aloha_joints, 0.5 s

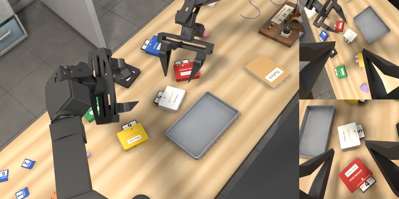R joints 31 43 72 44 63 82, 468 -81 56, -19 60 -78, 95 32 1, 66. L joints 31 24 77 39 64 57, 455 93 193, -4 -64 -77, -64 60 -47, 58. Camera 81 352 790, 44 -36 -82, -74 -66 -11
[0.549, 0.427, 1.342, 0.689, 1.110, 0.998, 0.88, 0.538, 0.749, 1.252, 0.760, 1.100, 1.438, 1.00]

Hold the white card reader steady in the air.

[0.549, 0.427, 1.342, 0.689, 1.110, 0.998, 0.88, 0.578, 0.803, 1.232, 0.716, 1.042, 1.474, 1.00]
